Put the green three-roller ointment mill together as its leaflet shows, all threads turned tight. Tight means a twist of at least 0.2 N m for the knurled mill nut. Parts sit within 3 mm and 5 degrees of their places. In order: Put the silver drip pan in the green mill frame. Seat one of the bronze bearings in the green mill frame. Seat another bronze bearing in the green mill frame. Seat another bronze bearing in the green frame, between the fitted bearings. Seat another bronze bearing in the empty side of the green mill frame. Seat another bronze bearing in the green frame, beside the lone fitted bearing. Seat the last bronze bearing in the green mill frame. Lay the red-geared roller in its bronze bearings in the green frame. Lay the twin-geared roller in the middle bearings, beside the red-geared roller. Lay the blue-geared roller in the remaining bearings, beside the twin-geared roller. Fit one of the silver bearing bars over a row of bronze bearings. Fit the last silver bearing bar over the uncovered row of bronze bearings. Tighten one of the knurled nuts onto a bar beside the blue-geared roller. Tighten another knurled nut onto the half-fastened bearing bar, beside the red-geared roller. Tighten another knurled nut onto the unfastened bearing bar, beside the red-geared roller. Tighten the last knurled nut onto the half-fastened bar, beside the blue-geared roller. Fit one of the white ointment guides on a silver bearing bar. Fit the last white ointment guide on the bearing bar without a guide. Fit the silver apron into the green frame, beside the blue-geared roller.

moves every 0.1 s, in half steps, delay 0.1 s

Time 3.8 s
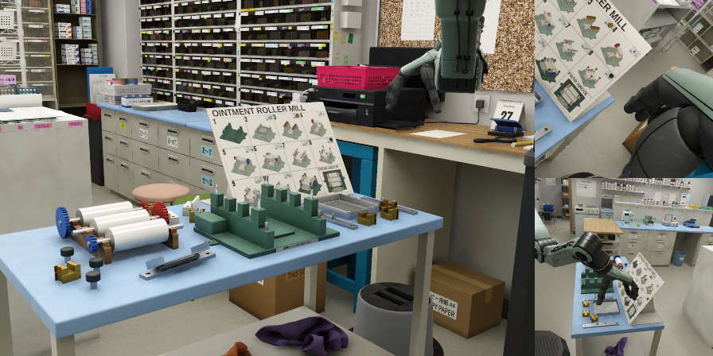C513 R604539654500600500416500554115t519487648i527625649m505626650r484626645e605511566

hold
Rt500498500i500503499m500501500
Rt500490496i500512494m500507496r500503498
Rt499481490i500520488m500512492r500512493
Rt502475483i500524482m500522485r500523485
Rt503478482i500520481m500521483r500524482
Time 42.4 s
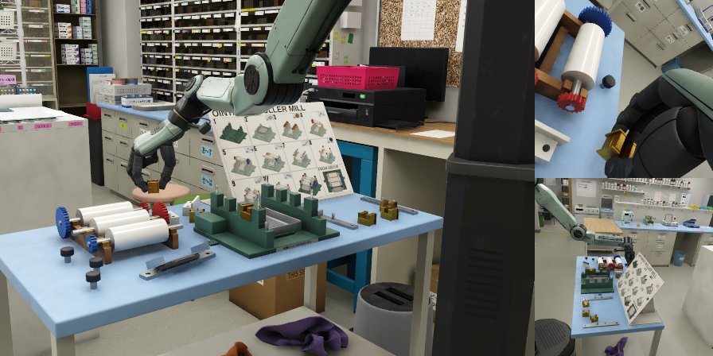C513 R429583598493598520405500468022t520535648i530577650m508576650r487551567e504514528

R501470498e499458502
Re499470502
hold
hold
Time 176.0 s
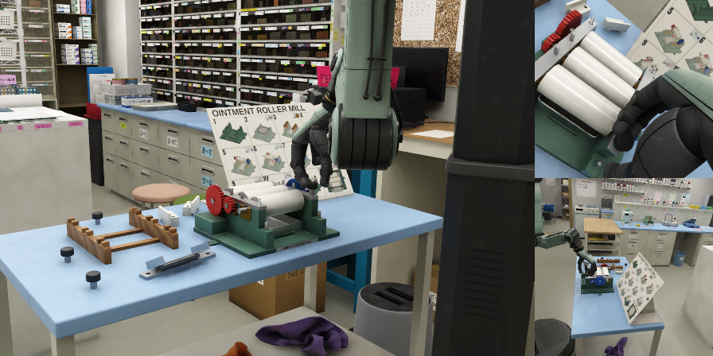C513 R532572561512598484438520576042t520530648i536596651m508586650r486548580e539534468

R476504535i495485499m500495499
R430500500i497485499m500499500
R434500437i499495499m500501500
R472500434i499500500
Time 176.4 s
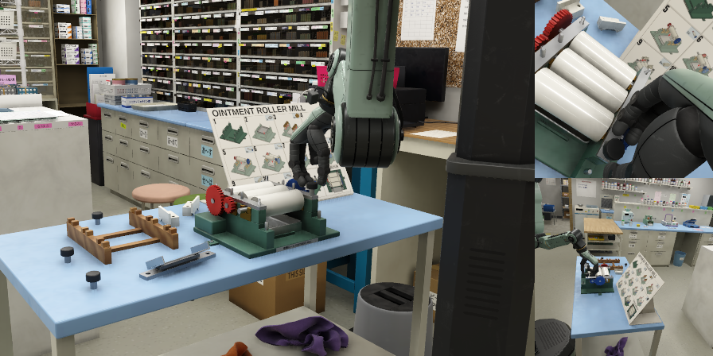C513 R524573559513598484440521577033t519529648i530580650m508583650r486548580e539534465

R521500497i500503500
R562500539
R594502542
R576504535m497489498
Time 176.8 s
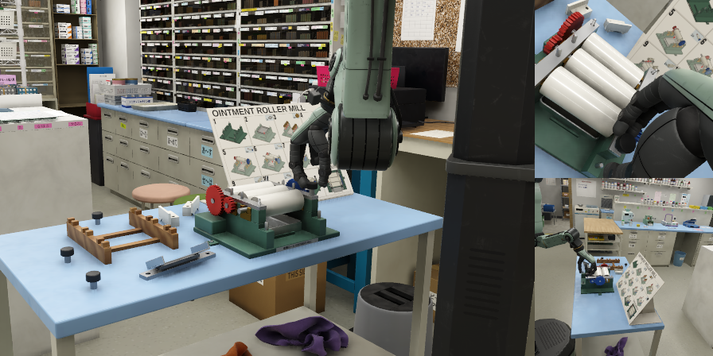C513 R532572561512598484438520576042t520530648i536595651m508587651r486548580e539534468

R522504541i495487499m499493499
R470502525500488500500i497485498m500499500
R445502498502462501500i500497500
R452506485504458501500
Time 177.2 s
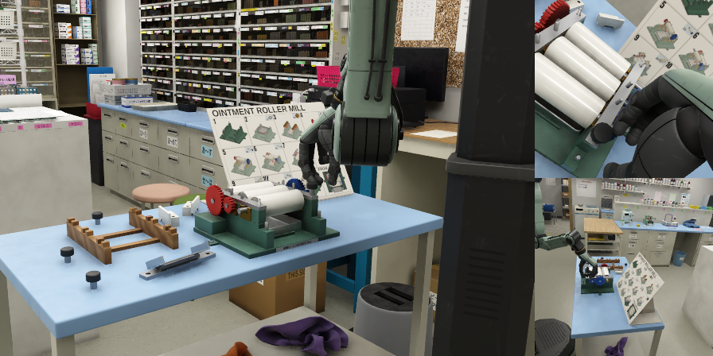C513 R530573565514598486429520568033t519529648i530580649m508582650r486548580e539534474

R479504492501478502500i501502500
Rm500501500
Ri500501500
hold
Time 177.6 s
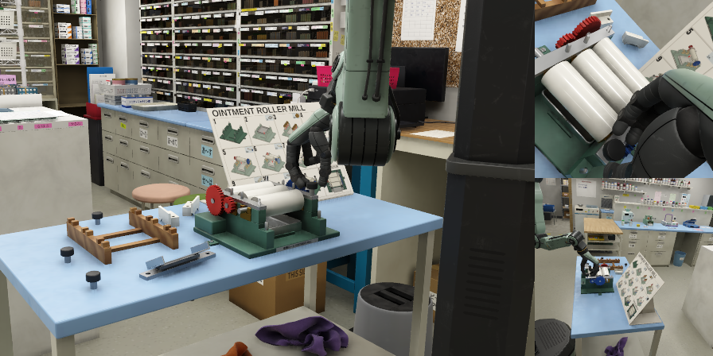C513 R527574564514598488423519561034t520530648i531582650m508583650r486548580e539534474

R498500499
hold
R496500499
hold
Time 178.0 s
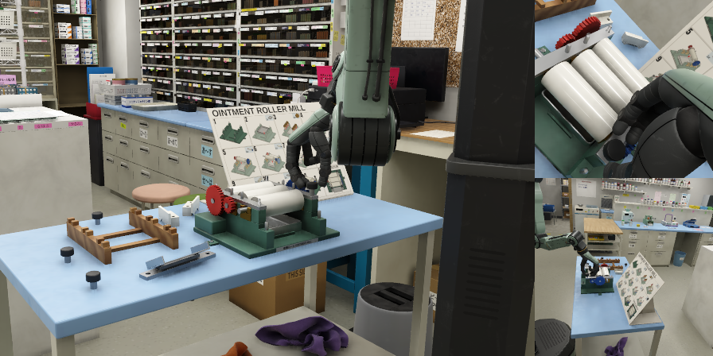C513 R527574564514598488423519561034t520530648i531583650m508583650r486548580e539534474

hold
R499502496501480502500t500501500i500499500m500499500
R496506493503460503500t500504500i500496500m500495500
R498506493501462502500
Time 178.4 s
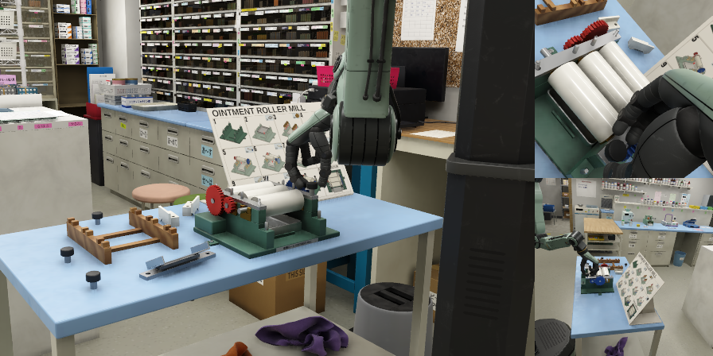C513 R526574563515599492414517549032t520531648i531581650m508582650r486548580e539534475

R499502496501472502500i500495500m500495500
Rt500503500i500495500m500495500
R501500498500500500500t500503500i500495500m500495500
R501500498500510500500t500503500i500495500m500495500
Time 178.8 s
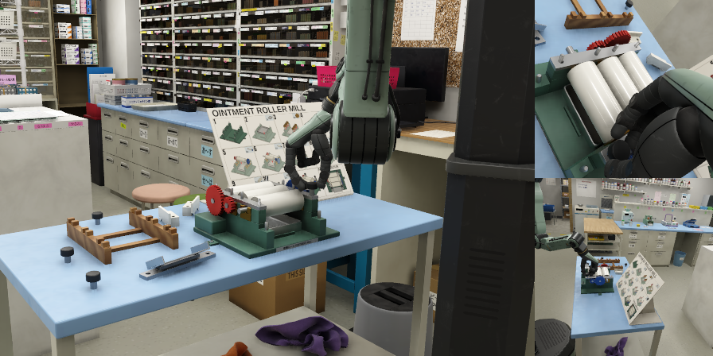C513 R526575563515599494409516538022t520534648i531575650m508575650r486548580e539534476

R500500500500520500500t500498500i500495500m500495500
R499502502500542500500i500495500m501500500
R502502501500564500500t501507498i499498499m500497498r500500499
R502500499500574500500t502523494i498492496m499491495r500500497
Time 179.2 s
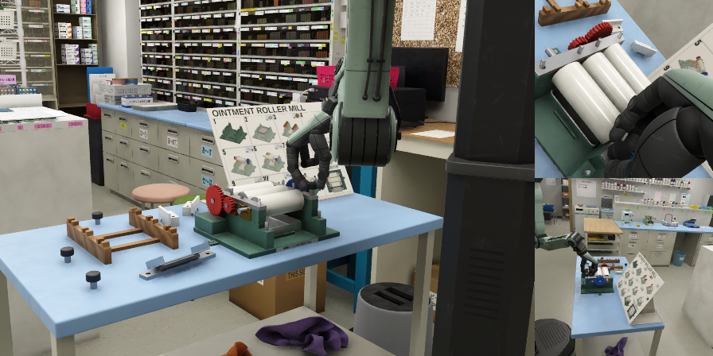C513 R526575563512599489425516564020t519533648i531571650m508574650r486548580e539534470

R502498501500572500500t504535488i497486494m499484493r500500496
R503498503502568499500t505535486i497484493m499481491
R503500503502568499500m499480491r500500496
R504500501501566498500t509534486i497485494
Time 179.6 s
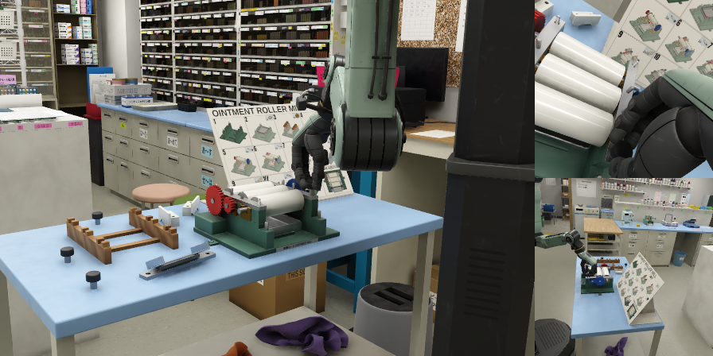C513 R526575563505599485469516594015t514537648i530569648m509574650r486548575e539533461

R506498502500564500500i498486495r500500497
R506498502500562500500t512534487m498479490r500501497
R506498500501552498500
R504498499501534498500t514534486m498478490r500501497
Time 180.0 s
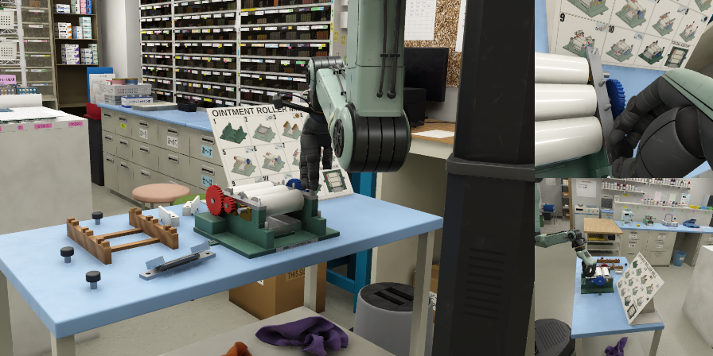C513 R526575563498599485513515598013t512538647i532567649m508574650r486549571e541533458

R504500499498518499500
Rt516534487r500501497
R504498501
Rt517533487r500501498
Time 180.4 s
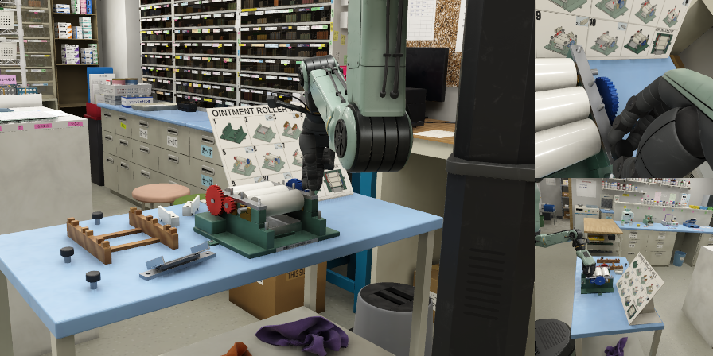C513 R526575563496599485520515597012t512539647i532567649m506574650r486550569e541533459

Rt517532487m500479490r500502499
Rt509516496i498494498m501490496r500501500
R502500501498498499500t499500500i500499500m501500500r500499501
R502498501498496499500t500499500i500501500m501501500
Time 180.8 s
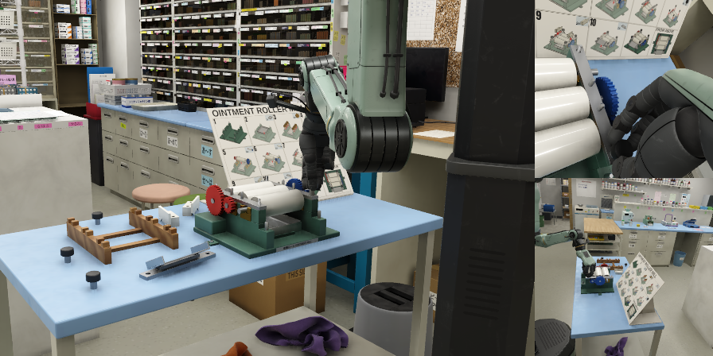C513 R526575563497599485519515597014t512538647i532568649m506575650r486551568e541533459

R502498501498494499500
R502498501500494500500t501500500i499501500m499501500
Rt500499500i499501500m500502500
Rt501496500i500506500m500506500r500500501
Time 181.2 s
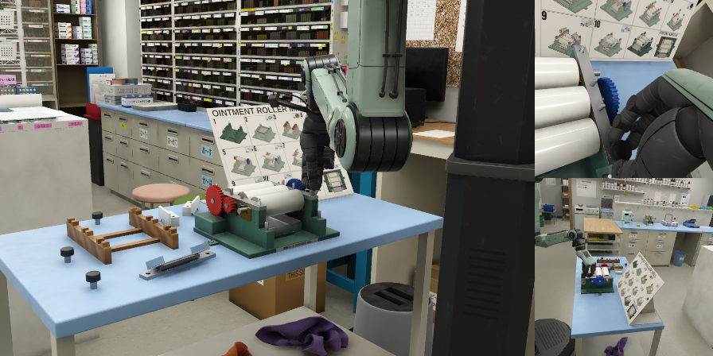C513 R526574563497599485515515598018t512536648i532570649m506576650r486550568e541533459

Rt505492500i500513500m501508500r500499506
Rt506491501i500517500m501509500r500499507
Rt505494501i498511501m501505500r500499507
Rt503498501i499504501m501502500r500499506
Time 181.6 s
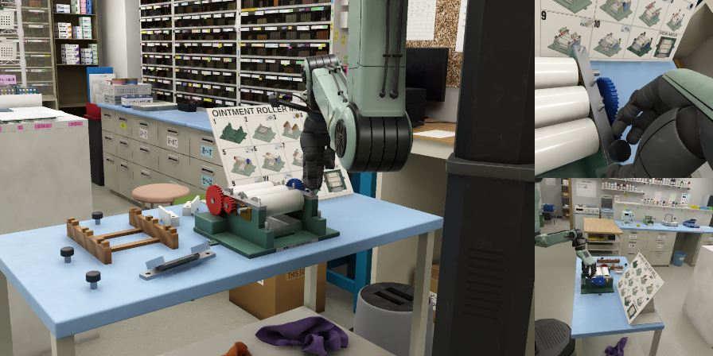C513 R527574563497599485515515598037t517528648i532584649m507585650r486549574e541533459

R501500498t502500500i499499500
R502500499
hold
hold
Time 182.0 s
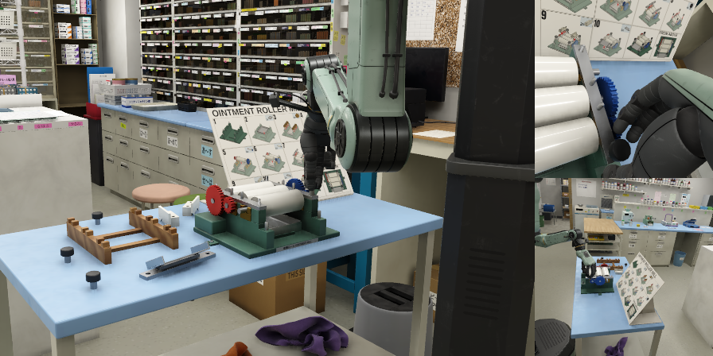C513 R527574563497599485515515598039t519527648i531585650m508586650r486548579e540533459

R500496500
R500476500
R494454498
R470448490500498500500
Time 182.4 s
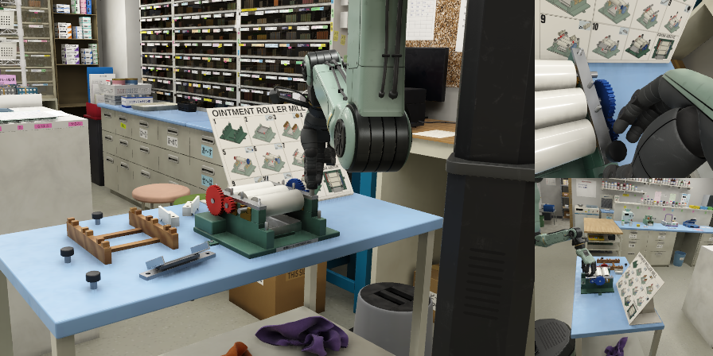C513 R526569563497599485515515598039t519527648i531585650m508586650r486548579e540533460

R440452478500494500500
R418464467500488500500
R405476462502484499500
R395486459502482501500
